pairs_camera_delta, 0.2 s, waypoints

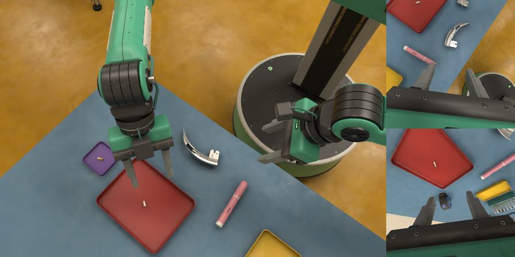R -83 95 693, 14 82 56, 96 -25 12, 60. L 152 31 712, -50 27 83, 22 -88 42, 60. Camera 1610, 0 -44 -90

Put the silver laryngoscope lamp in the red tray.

done
